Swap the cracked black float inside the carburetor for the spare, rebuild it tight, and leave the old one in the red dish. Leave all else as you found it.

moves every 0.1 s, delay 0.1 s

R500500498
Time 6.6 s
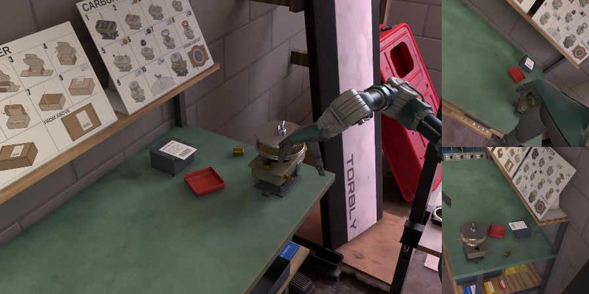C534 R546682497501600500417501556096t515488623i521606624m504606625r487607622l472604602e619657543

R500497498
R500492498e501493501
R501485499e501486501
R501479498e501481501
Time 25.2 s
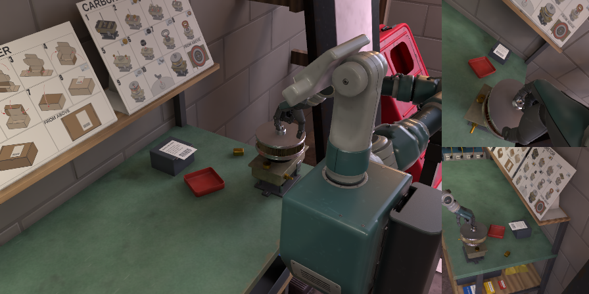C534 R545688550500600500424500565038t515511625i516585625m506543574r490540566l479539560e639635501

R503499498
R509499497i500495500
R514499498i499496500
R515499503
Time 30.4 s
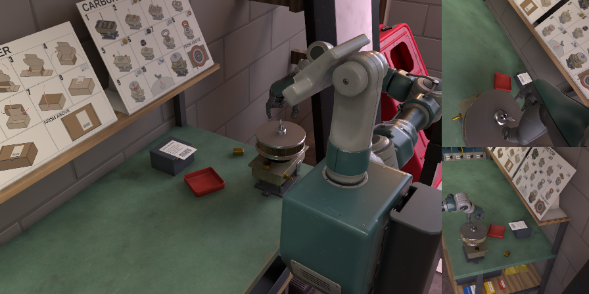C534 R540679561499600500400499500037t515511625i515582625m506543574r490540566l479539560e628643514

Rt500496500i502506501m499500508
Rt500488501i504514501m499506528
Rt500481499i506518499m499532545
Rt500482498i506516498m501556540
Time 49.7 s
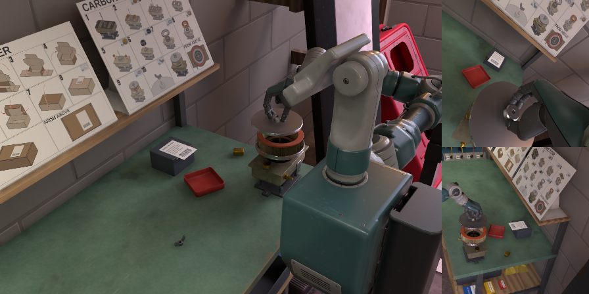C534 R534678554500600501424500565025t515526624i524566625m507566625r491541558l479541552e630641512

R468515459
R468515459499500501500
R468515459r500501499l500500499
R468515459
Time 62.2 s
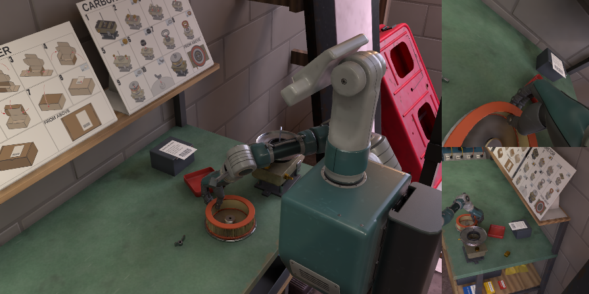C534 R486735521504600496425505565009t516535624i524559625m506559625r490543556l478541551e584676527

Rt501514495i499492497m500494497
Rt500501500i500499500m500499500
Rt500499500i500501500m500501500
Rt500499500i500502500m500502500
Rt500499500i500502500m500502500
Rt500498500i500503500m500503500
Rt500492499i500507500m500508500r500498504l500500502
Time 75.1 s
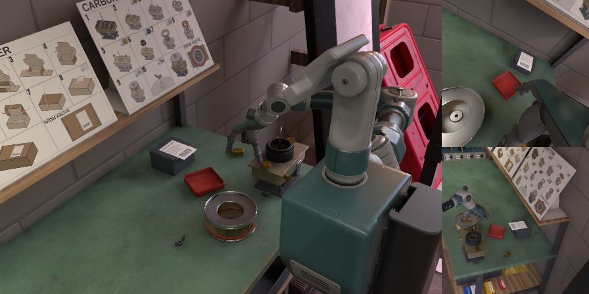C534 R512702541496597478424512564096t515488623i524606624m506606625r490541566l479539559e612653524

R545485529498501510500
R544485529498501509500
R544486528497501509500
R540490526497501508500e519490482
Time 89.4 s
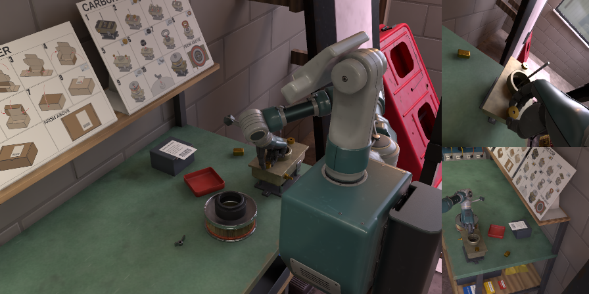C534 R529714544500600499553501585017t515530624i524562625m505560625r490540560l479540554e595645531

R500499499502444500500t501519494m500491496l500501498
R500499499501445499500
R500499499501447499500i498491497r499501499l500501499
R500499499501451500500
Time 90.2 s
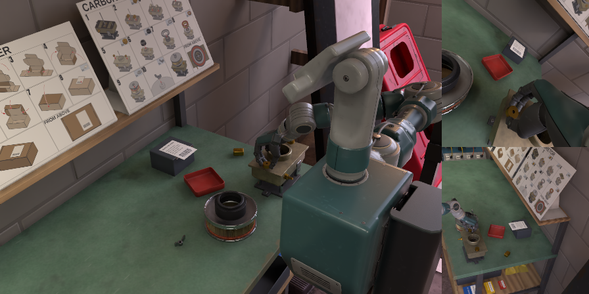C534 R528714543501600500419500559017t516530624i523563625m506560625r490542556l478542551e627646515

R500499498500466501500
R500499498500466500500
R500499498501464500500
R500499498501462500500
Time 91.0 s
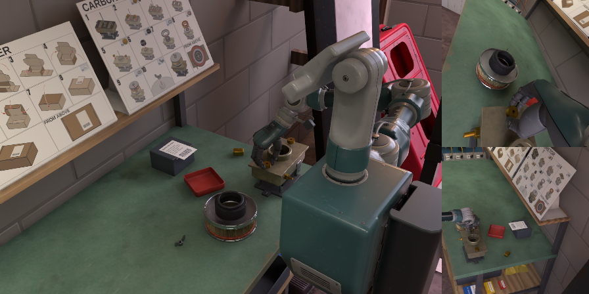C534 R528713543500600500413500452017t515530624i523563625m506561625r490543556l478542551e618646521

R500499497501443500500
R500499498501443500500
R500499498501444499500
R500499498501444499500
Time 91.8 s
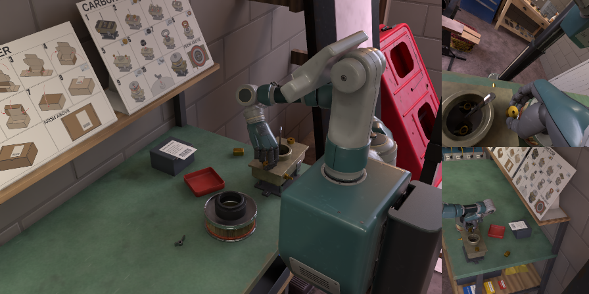C534 R528713543499600499544500410017t515530624i523563625m506560625r490543556l478542551e586649532

hold
hold
R500499498501512500500t500514496i499494498m500494497
R500499498501526500500t500504499i500498499m500498499
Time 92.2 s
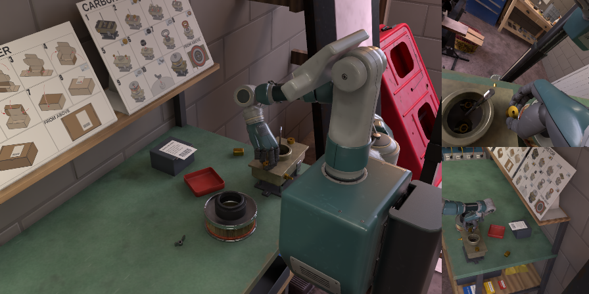C534 R528713543500600499546500411017t515530624i523562625m506560625r490543556l478542551e584644533

R501499498500540500500t500499500i500501500m500501500
R501499498500550500500t500499500i500502500m500501500
R501499499500555501500t501499500i500502500m500502500
R501500499500556501500t501499500i500503500m500502500
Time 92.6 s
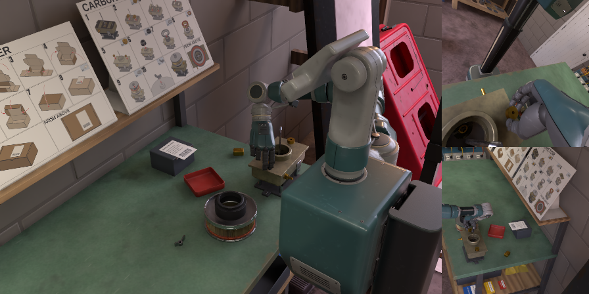C534 R528713543501600500492500400021t513527624i524563625m506562626r490543556l478542551e595646531

R501500499500557501500t501495500i500506501m500508500r500499502l500499501
R501499499500556501500m500508500r500498504l501498503
R501499499500553502500t500498500r500497505l501497504
R500499499500549502500r500499506l501499505
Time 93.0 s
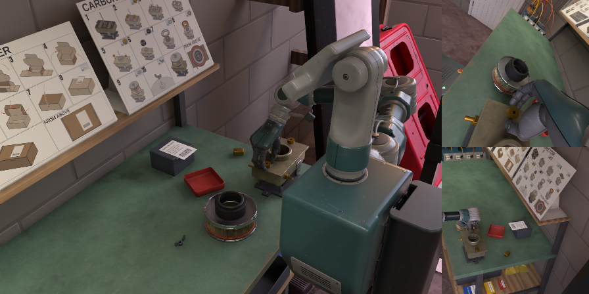C534 R528713543501600500421501439031t515523624i524569625m506569626r490542558l478541552e614646523

R500499498500544501500i500501500
R500499498500538501500r500500504l500499502e520501485
R500499499501535501500l500500502
R500499499501534501500r500500502l500500502
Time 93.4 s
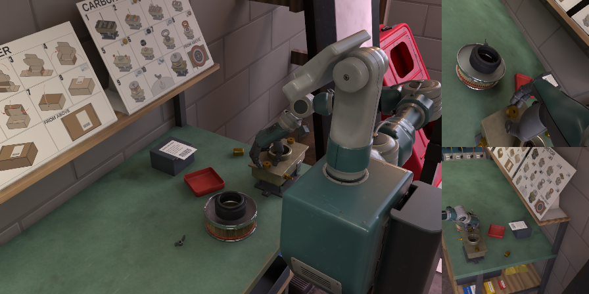C534 R528713543500600499400500501033t515523624i524571626m506571626r490541564l479539557e626645516

R500499498500534501500r500500501
R500500498499534500500
R499499499500534500500
R499499499500537501500
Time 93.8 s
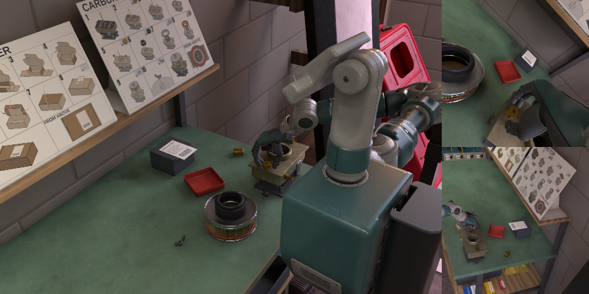C534 R529714543500600500413501550033t515523624i524571626m506571626r490540566l479539559e628645514

R500499499500540501500
R500499499500544500500
R499499499499550500500
R499500499499555500500
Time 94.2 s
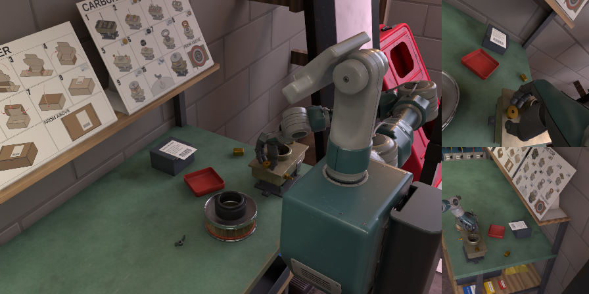C534 R529713543500600500456500590033t515523624i524571626m506571626r490540566l479539559e621647519

R500500498499556500500
R500500498499556499500e446490523
R501500498499557499500m500501500e445480519
R502498500500559499500
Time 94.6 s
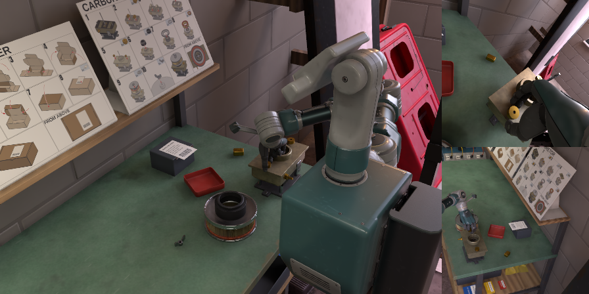C534 R528714543498600499535501594032t515523624i524571626m506569625r490540566l479539559e600648529

R502500498498558499500
R502500497498548499500
R500499497499526499500e487501502
hold
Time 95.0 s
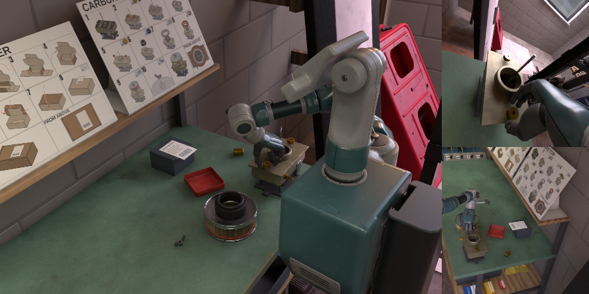C534 R529713544500600501592500539033t515523624i524571626m506571625r490540566l479539559e585647532

R500499498
hold
Rt500504500i500495500m500495500
Rt500505500
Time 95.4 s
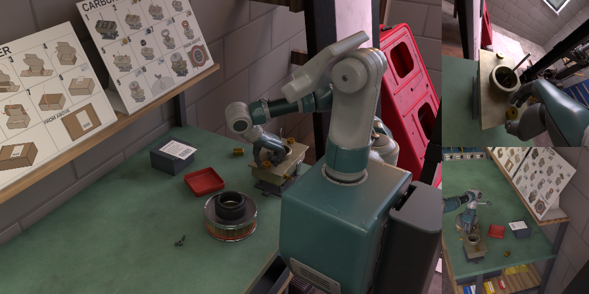C534 R529713544500600500594500533033t515523624i524571626m506571625r490540566l479539559e583647533

Ri500494500m500495500
Rt500504500i500494500m500495500
R501499498500499500500t500504500i500494500m500495500
Rt500499500i500496500m500495500
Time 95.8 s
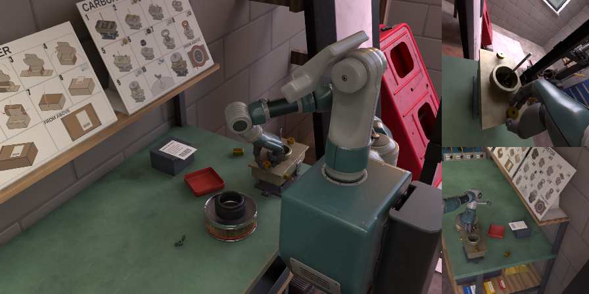C534 R529713544500600500594500533022t515528624i524564626m506565625r490540566l479539559e583647533

R500499499500499500500i500500499m500495500
R500499499500498500500t500504499i500497499m500499499
R499499498500494500500t501513497i499493498m500497498r500500499l500500499
R499499498500486500500t501515496i499492498m500496497r500500497l501500497
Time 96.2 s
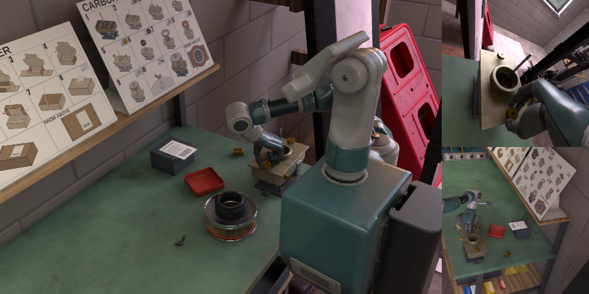C534 R529713544500600500594500535020t515526625i524562625m506561626r490540566l479539559e584647533

R500499499501474500500t501514496i498492498m500494497
R501499499501459500500t501514496i498491497m500493497r500500497l501501497
R500499499501449500500r500500497
R500499499501445500500t501515496l500500498e543495489
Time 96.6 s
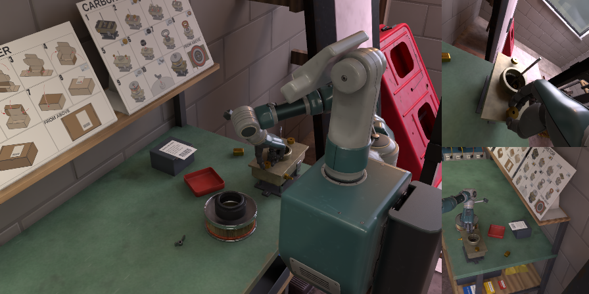C534 R529713544500600500573500568017t515529624i524561626m506562625r490540563l479539556e589646532

R500499498501444500500t501517495i498491497m500492497r500500497l500500498
R500499498501444500500t501520494i498490497l500500498
R500499498501445500500m500491496r500501497l500501498
R500499498501446500500i498489496l500501498
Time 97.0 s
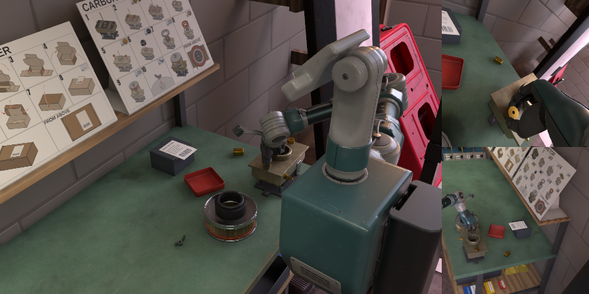C534 R528713544500600500499500600017t515529624i524561625m506561625r490540559l479540553e609645525

R501500498501449500500r500501498
R501500499501456500500e529503479
R501499499500462500500
R501500498500464500500r499501499l500501499
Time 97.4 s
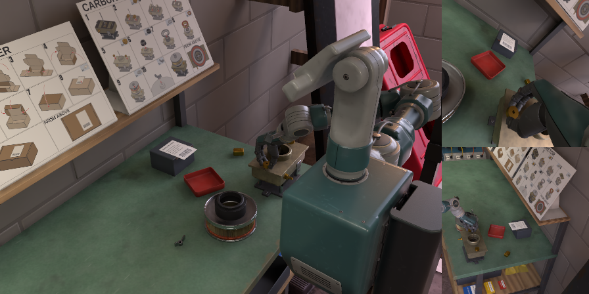C534 R528713543501600500431500573016t515530624i524561626m506561625r490541557l478541551e625645516

R500500499500465501500
R501499499500466501500
R500500498500467500500
R500500498499465500500
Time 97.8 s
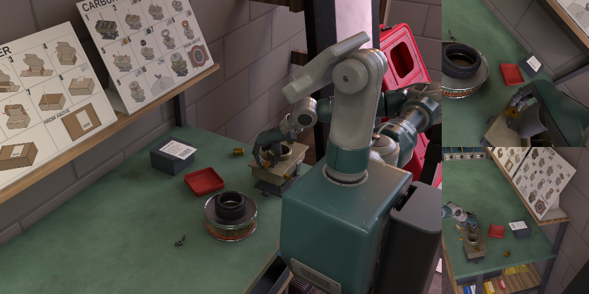C534 R528713543500600501404500527016t515530624i524562626m506562625r490542556l478542551e628646514

R500500498499463500500t501518495r500501500
R500500498500461499500
R500500498500455499500t501519494m500490496
R500500498500448499500
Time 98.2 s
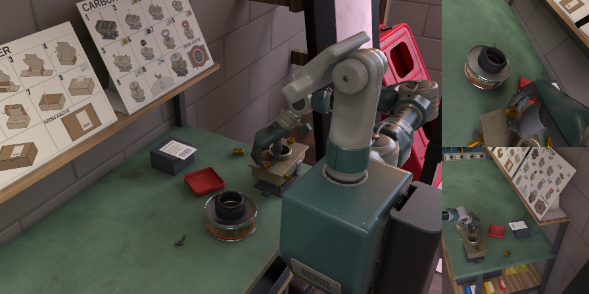C534 R528713543500600501404500473016t515530624i524561625m506562625r490543556l478542551e622646518

R500500498500445500500t501517494i498490497m500491496
R500500498500444500500t502519494i498489497m500490496
R500500498501444499500
R500500498501443499500
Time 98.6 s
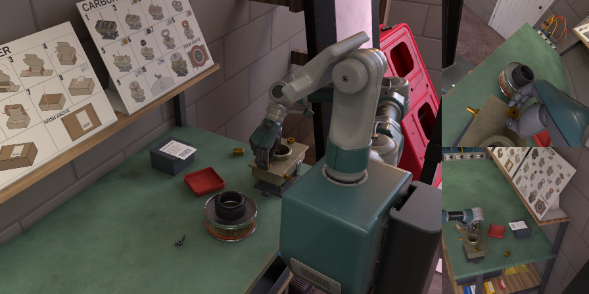C534 R528713543499600500452500412017t515530624i524561626m506562625r490543556l478542551e605647527

R500500498501443499500
R500500498501445499500e459483510
R500499498501463498500
R500499499501485498500
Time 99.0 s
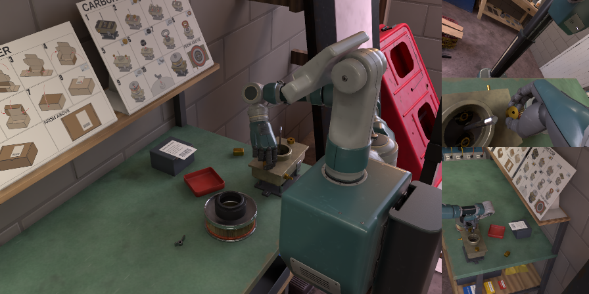C534 R528713543499600499533500406016t516529625i524561626m506560625r490543556l478542551e587646532

Re496495500
R501500499501500500500
Rt500516495i498492497m499494497
Rt499514496
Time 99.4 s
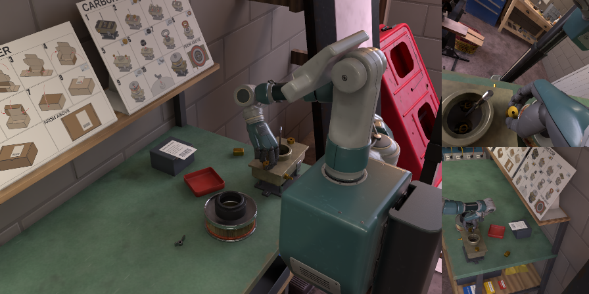C534 R529713543500600500546500411017t516529625i524561626m506561625r490543556l478542551e584643533

hold
hold
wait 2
R500500498500512500500t500509498i499495499m500496499
R500500498500525500500t500501500i500499500m500499500
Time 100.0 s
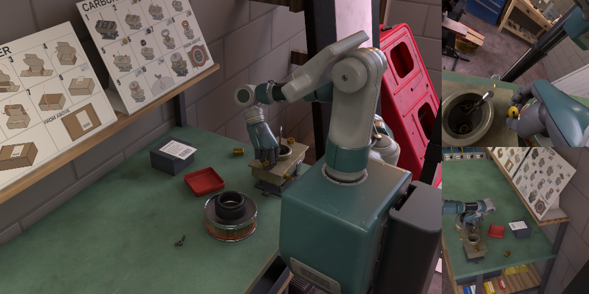C534 R529713543500600500544500410017t515529624i524561625m505561625r490543556l478542551e584643533

R500500498500539501500t500499500i500501500m500501500
R500501499500550501500t501499500i500502500m500501500
R500500499500555501500t501498500i500502500m500502500
R501499499500557501500t501498500i500502500m500503500
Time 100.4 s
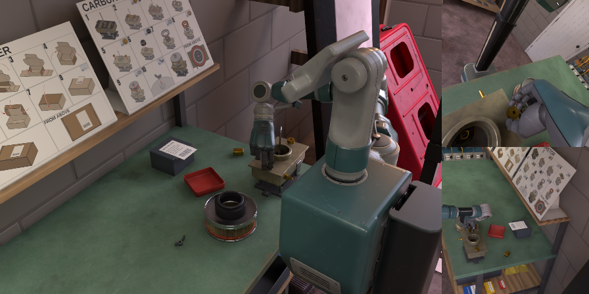C534 R528713543500600501482501402021t514527625i524563626m505563625r490543556l478542551e595645531

R501499498499557501500t500493499i499508499m500508499r500499502l500499502
R501499498500556502500t500496499m501508499r500497504l500499503
R500499499500552502500t500498500i500505500m501505500r500498506l501498506
R500498499500549501500r500499503l500499504
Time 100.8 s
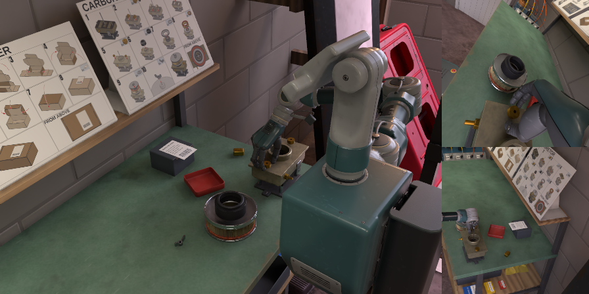C534 R529714543501600500415501447034t515522624i523571625m506571625r490541559l478541553e614646523

R500499498500544501500r500500502l500500502
R500499498500538502500m500499500r500500502l500500502
R500499499500535501500e513502489
R500499498500534500500r500500502
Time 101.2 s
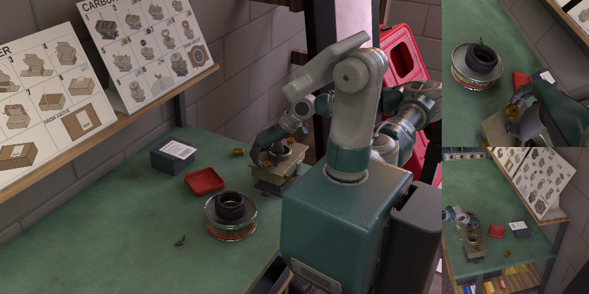C534 R529714543500600500400500508034t515522625i524571626m506571625r490540563l478540557e626645516

R499499498500534500500r500500502l501500501
R499499498500534501500r500500502l501500501
R500499499500534501500r500500502
R500499499500537500500l500499501
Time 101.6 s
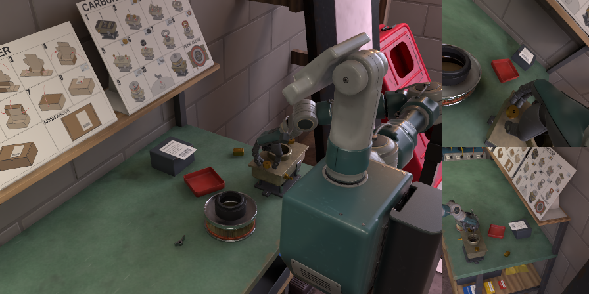C534 R529714543500600499417500555034t515522625i524571626m506571625r490540565l479540559e628646514

R499499499500540500500
R499499499500544500500
R499499499500550500500
R500499499500555500500
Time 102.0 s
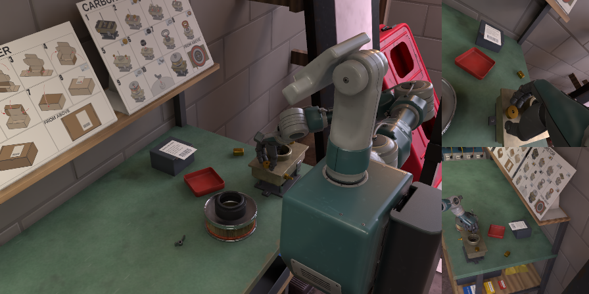C534 R529713544500600499465500594034t515522625i524571626m506571625r490540566l478539559e621647519

R500500498499556500500
R500500498499556500500e445488523
R501500498499557499500e447480519
R502498500499558499500m500502501
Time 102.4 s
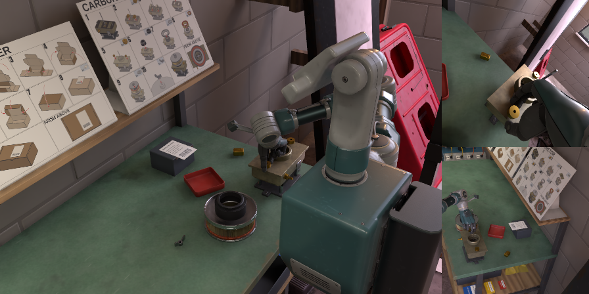C534 R528713544498600500545500589033t515522625i524571626m506569625r490540566l478539559e600648529

R502500498498557499500
R501499498498548499500
R500499497499526499500
Re495497501
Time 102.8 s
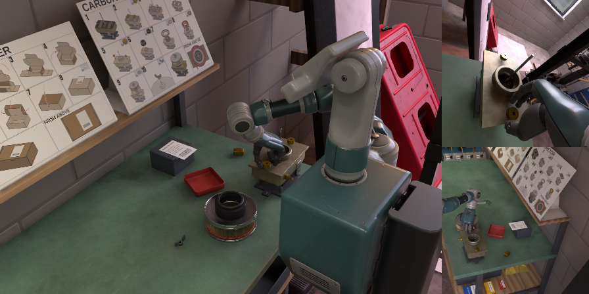C534 R529713544500600500594500535034t515522625i524571626m507571626r490540566l478539559e585647532

R501499497499501500500
hold
R500500499500500500500
Rt500505500i500494500m500495500
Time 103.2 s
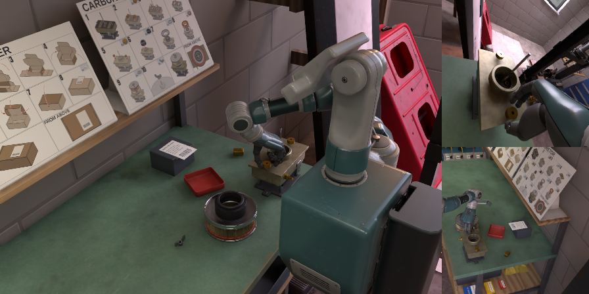C534 R529713544500600500595500533034t515522625i524571626m507571626r490540566l478539559e584646533

Rt500506500m500494500
Rt500506500i500494500m500494500
R500499498500499500500t500505500i500494500m500494500
Rt500500499i500494500m500494500
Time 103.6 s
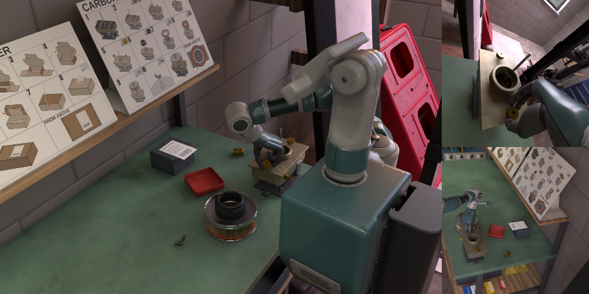C534 R529713544500600500594500533023t515527625i524565626m507565626r490540566l478539559e583646533

R501499499500499500500i500493500m500494500
Rt500507498i499497499m500497498
R500499498500498500500t501517496i498495498m499495497r500500497l501501498
R499499498500494500500t502525493i498493496m499493495
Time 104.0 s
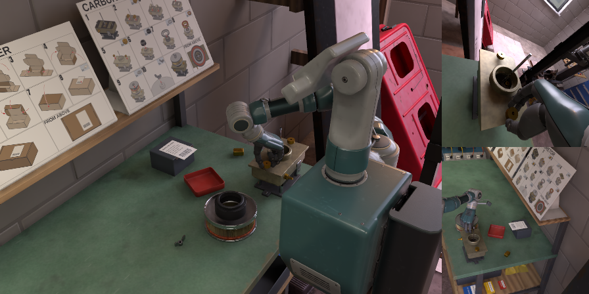C534 R529713544500600500594500534019t515527624i524560626m507561626r490540566l478539559e584646533

R500499499501486500500t502523493i498491497m499491496r500500497l501501497
R501499499501475500500m500490496r500500497
R501499499501460500500i498490497r500500497l500500498
R501499499501449500500t501520494r500500497l500500498
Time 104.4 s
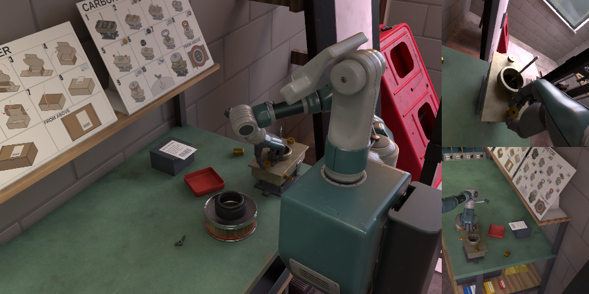C534 R529713544500600500580500560017t516529624i523561626m506562625r490540562l479540556e586646532

R501499499501444500500r500500497l500500498e543496489
R500499499501443499500
R500499499501443499500t500521493r500501497l500501498
R501499498501445500500
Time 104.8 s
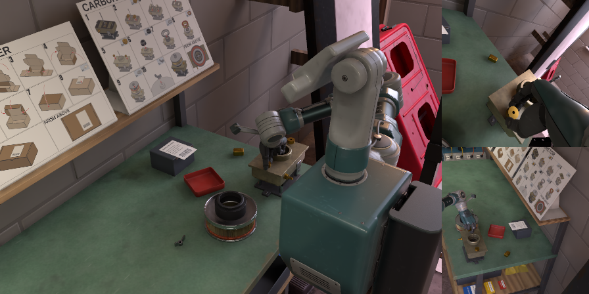C534 R528713544501600499510501600017t516529624i523561626m506561625r490540559l479540554e604644528

R501500498501447500500
R501500499501449500500t499520493r500501499l500501498
R501499499501455501500
R501500499501461501500
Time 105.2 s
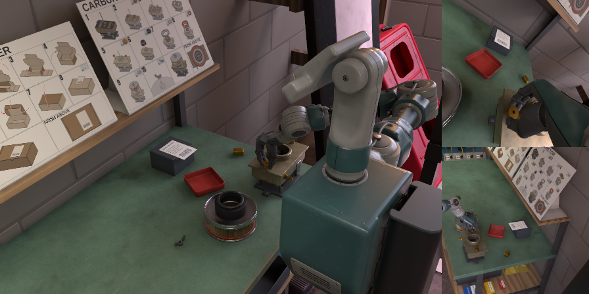C534 R528713543501600500437501578017t516530624i523562626m506562626r490541557l478542551e623646518

R501500499500464500500t499519494i499489496r500501499
R501500499500465500500
R501500499500466501500
R501500499500467501500
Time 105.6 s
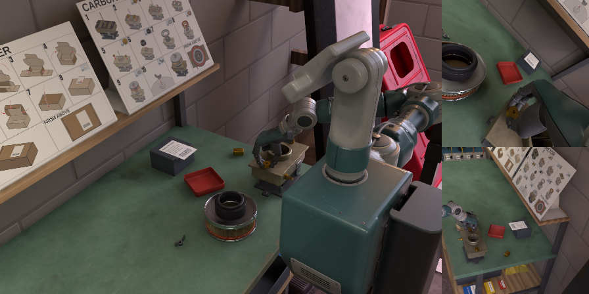C534 R528713543501600501406500534017t515530624i524561626m506562626r490542556l478542551e628645514

R501500499500465500500
R501500499500463499500
R500500499500461499500
R501500499499455499500
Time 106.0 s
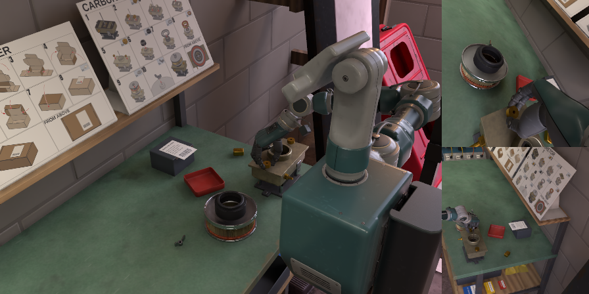C534 R528713543500600501402501481017t515530624i524561626m506563626r490542556l478542551e624645517

R501500498499448499500
R500500498500445500500
R500500498500444499500
R500500498500444499500
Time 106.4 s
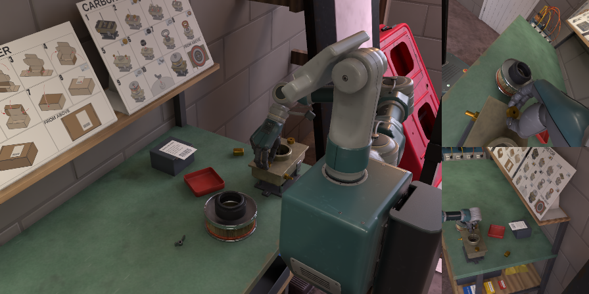C534 R529713543499600501443501418017t515530624i524561625m506563626r490542556l478542551e610646525

R500500498500443499500
R500500498500443498500
R500500498500445498500
R500499498500463498500
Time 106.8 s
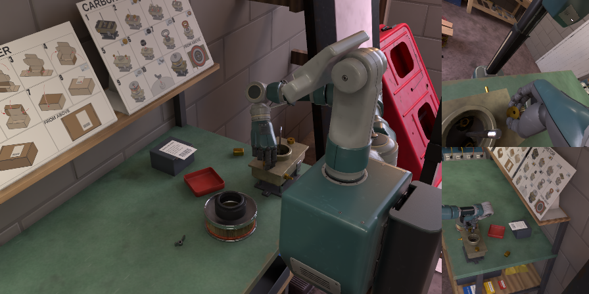C534 R529713544499600501524501403017t514530624i524560625m506562626r490542556l478542551e592648531

R500499498500485499500
hold
hold
R500500498500512499500t501517495i498493498m499491496
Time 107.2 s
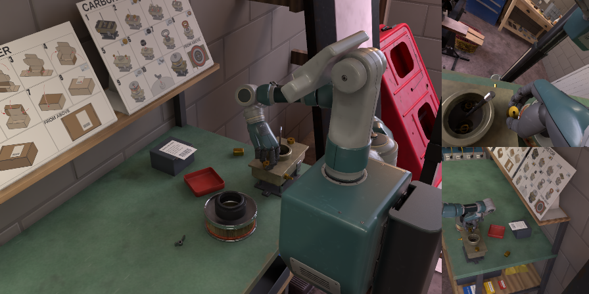C534 R529713544499600500546500411017t514530624i524560625m506562626r490542556l478542551e586649532

R500500498500525500500t500507498i499497499m500496498
R500500498500539501500t500499500i500501500m501500500
R500500498500550500500m500501500
R500500498499556500500t501499500i500502500m500502500e540496489
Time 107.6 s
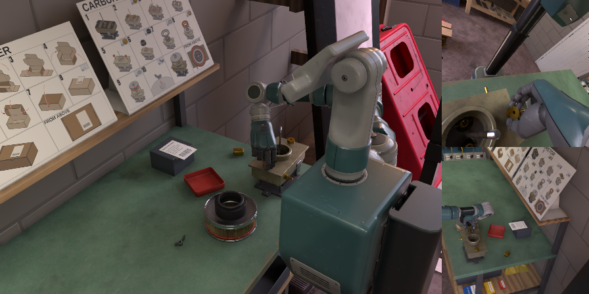C534 R529713543500600501503501400020t514528624i524562625m507564626r490542556l478542551e592650531

R500499499500557501500t501498500i500502500m500502500
R500499499500556502500t501496500i500505500m500505500r500500501
R500499498500555502500t501494500i500508500m500506500r500498503l500499501
R500499499500553501500t501497500r500498506l501498505
